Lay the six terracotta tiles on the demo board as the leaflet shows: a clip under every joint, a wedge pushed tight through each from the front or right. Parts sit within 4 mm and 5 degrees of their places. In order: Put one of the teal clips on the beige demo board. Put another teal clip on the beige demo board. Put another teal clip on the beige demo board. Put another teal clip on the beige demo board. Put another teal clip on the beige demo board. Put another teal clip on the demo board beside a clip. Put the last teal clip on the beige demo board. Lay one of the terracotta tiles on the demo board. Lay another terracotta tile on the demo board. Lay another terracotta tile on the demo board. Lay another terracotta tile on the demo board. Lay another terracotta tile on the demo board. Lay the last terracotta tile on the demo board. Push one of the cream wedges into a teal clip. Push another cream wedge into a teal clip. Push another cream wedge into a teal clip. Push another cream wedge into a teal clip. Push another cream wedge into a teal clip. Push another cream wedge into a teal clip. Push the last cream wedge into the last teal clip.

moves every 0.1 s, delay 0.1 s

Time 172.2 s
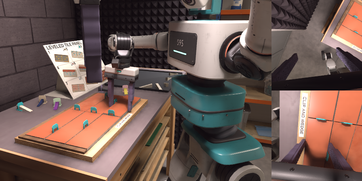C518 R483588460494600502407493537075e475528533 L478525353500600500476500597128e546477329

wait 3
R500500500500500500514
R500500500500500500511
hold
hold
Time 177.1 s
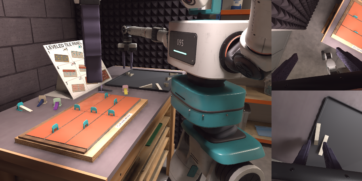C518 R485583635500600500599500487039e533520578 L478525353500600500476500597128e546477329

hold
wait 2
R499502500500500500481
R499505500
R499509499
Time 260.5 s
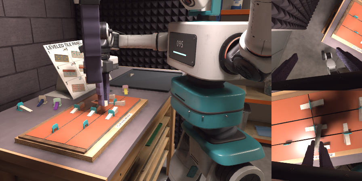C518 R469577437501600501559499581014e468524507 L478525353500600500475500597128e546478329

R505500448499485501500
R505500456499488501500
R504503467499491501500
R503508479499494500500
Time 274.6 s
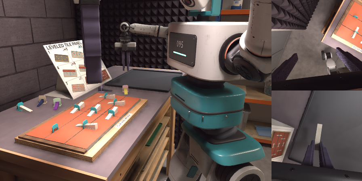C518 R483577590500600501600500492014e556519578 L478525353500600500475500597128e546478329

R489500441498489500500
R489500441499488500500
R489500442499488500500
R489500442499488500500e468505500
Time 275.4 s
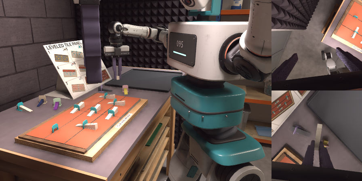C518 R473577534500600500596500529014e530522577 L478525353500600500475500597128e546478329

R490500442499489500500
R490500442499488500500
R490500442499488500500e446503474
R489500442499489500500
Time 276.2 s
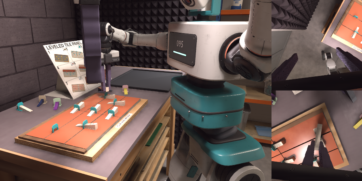C518 R464577482501600500579499561014e484525549 L478525353500600500475500597128e546478329

R489500442499489501500e469497451
R490500442499489501500
R490500443499489501500
R489500442499488501500
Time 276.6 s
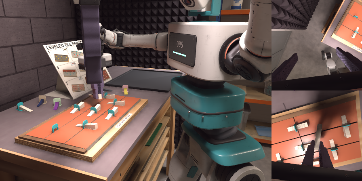C518 R459577460501600501569499572014e474525531 L478525353500600500475500597128e546478329

R489500442499488501500
R489500442499489501500
R489500442498489501500
R489500443498489501500
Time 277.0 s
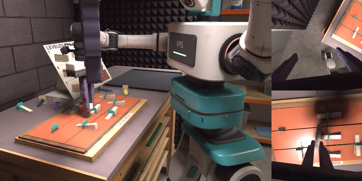C518 R454577430501600501553499585014e468523499 L478525353500600500475500597128e546478329

R489500449499489501500
R490500456499491501500
R493503467499494501500
R495507478499496501500
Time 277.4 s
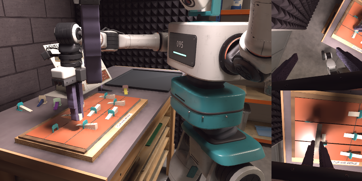C518 R450577409501600501540499592014e472521478 L478525353500600500475500597128e546478329

R496513489499497501500
R498519497
R499517499
R500511500
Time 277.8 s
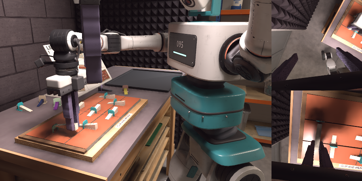C518 R449584405500600500537500593014e473524475 L478525353500600500475500597128e546478329

R500505500
hold
R499501501
hold
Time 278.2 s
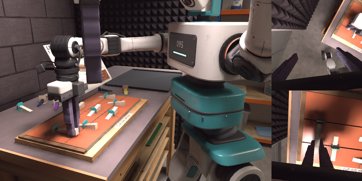C518 R449586404500600500537500593014e472525476 L478525353500600500475500597128e546478329

R500500500
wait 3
R499500501
R498500501
R497500502
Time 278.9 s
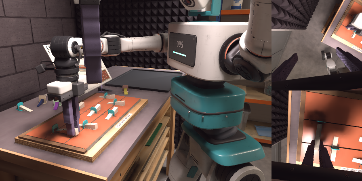C518 R449586405500600500537500593014e472525476 L478525353500600500475500597128e546478329

R496500502
R495500502
R495500502
R495500502
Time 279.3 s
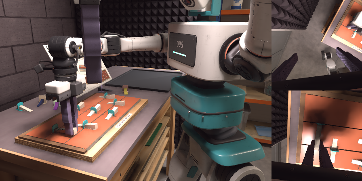C518 R447586406500600500537500593014e472525476 L478525353500600500475500597128e546478329

R495501502
R495501502
R495501502
R495501502
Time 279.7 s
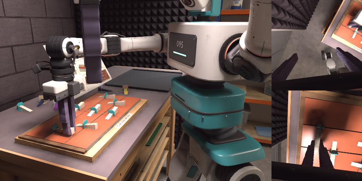C518 R445586406500600500537500593014e472525476 L478525353500600500475500597128e546478329

R495501502
R495501502
R495501502
R495501502
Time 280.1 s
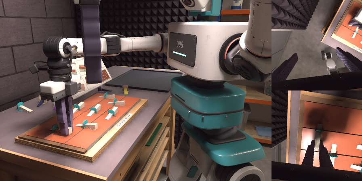C518 R443586407500600500537500593014e472525476 L478525353500600500475500597128e546478329

R495501502
R496501502
R496500501
R495500502
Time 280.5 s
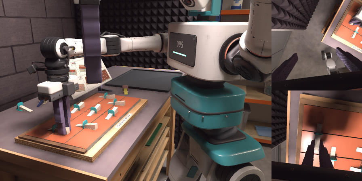C518 R441587408500600500537500593014e472525476 L478525353500600500475500597128e546478329

R495501502500500501500
R495501502
R495501501
R495501502
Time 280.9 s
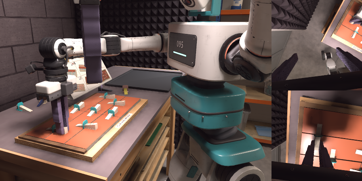C518 R439587409500600500537500593014e472525476 L478525353500600500475500597128e546478329

R494501502
R493500503
R499501500500500500500
hold
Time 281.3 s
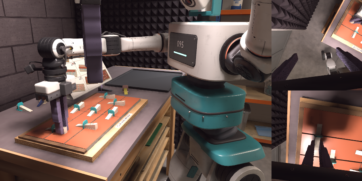C518 R439587409500600500537500593014e473525476 L478525353500600500475500597128e546478329

hold
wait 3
R499501500500501500518
hold
hold
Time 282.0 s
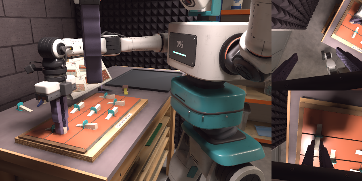C518 R439587409500600500537500593014e473525476 L478525353500600500475500597128e546478329

hold
R500500500
hold
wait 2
R500496500
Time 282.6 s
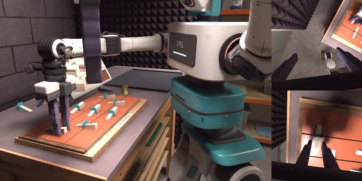C518 R439587409500600500538500593032e472525476 L478525353500600500475500597128e546478329

R500490500
R500481500
R501473500500500501503
R504465500
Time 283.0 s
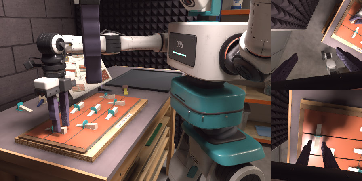C518 R438581409500600500538500593032e473521476 L478525353500600500475500597128e546478329

R510458500500500500514
R522454500
R534453500500500499531e502472507
R546456500e505460511
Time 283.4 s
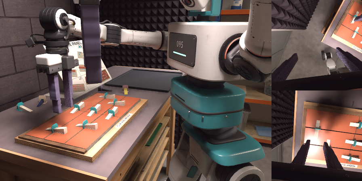C518 R446562409499600499537501593056e473510478 L478525353500600500475500597128e546478329

R555462500501500499512e508458511
R552471500e509466508
R543480500500500498504e507477505
R530489500
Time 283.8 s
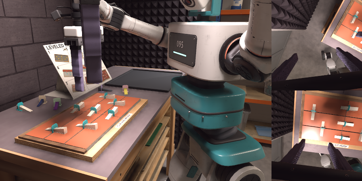C518 R468546409499600500537501593080e477495482 L478525353500600500476500597128e546478329

R518496500
R509499500
hold
hold
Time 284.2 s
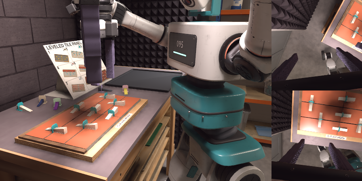C518 R475544409500600500538500593080e477493482 L478525353500600500475500597128e546478329

hold
hold
hold
hold
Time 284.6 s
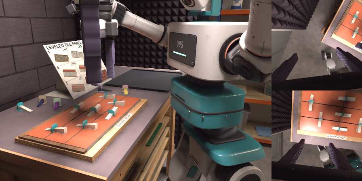C518 R475544409500600500537500593080e477494482 L478525353500600500475500597128e546478329

hold
hold
hold
hold
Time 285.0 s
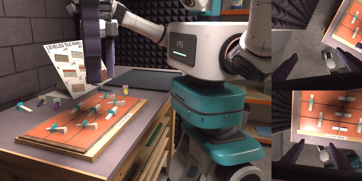C518 R475544409501600500537500593080e477494482 L478525353500600500475500597128e546478329

hold
hold
hold
hold
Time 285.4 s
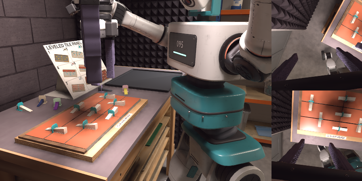C518 R475544409501600500537500593080e477494482 L478525353500600500475500597128e546478329

done
